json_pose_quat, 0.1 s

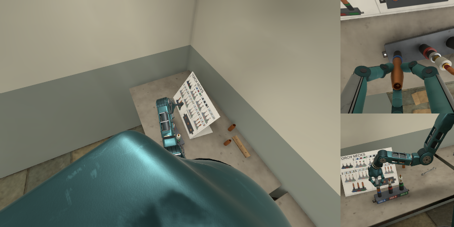R 347 400 126, -1 1 -100, -86 -51 0, 16, tips 0 -16 151, 14 8 151, -14 8 151. Base. Camera 76 54 866, 34 40 -85, 76 -65 0
{"arm": {"position": [0.347, 0.400, 0.126], "rotation": [0.000, -0.868, 0.497, 0.005], "gripper": 0.016, "thumb": [0.000, -0.016, 0.151], "index": [0.014, 0.008, 0.151], "middle": [-0.014, 0.008, 0.151]}, "base": [0.000, 0.000, 0.000]}

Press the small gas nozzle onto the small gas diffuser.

{"arm": {"position": [0.346, 0.399, 0.127], "rotation": [0.001, -0.868, 0.497, 0.005], "gripper": 0.010, "thumb": [0.000, 0.001, 0.142], "index": [-0.007, -0.004, 0.136], "middle": [0.007, -0.004, 0.136]}}
